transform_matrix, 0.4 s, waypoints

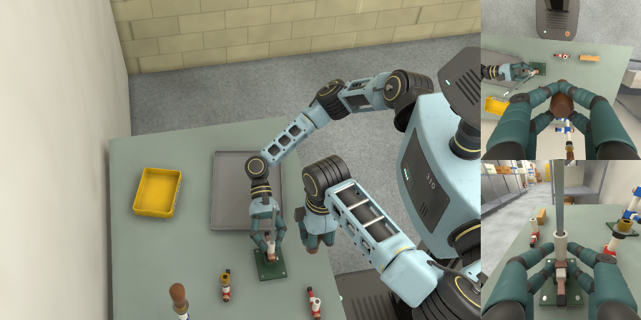R 430 -82 87, 0 94 -34, 100 -1 0, 16, tips 18 -16 132, 19 16 132, -19 16 132, -19 -16 132. L 379 72 395, 0 0 -100, -7 100 0, 0, tips 21 3 127, 19 -8 130, -19 -5 128, -19 6 129. Base. Camera 615 596 1403, -9 -60 -80, -99 17 -1
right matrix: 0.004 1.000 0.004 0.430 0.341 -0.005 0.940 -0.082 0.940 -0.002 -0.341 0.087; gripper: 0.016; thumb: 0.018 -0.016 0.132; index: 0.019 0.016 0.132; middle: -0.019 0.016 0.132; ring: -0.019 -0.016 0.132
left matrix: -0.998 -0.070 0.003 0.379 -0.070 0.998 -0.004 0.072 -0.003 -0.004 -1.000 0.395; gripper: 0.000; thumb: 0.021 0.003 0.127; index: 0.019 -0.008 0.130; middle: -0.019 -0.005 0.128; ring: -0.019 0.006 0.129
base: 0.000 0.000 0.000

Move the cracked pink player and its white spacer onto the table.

right matrix: 0.010 1.000 0.017 0.430 0.338 -0.019 0.941 -0.082 0.941 -0.004 -0.338 0.123; gripper: 0.000; thumb: 0.018 -0.007 0.128; index: 0.019 0.003 0.126; middle: -0.019 0.001 0.125; ring: -0.019 0.000 0.125
left matrix: -0.998 -0.066 0.003 0.379 -0.066 0.998 -0.004 0.073 -0.002 -0.004 -1.000 0.396; thumb: 0.018 -0.019 0.112; index: 0.019 0.031 0.096; middle: -0.019 0.031 0.098; ring: -0.019 -0.031 0.098
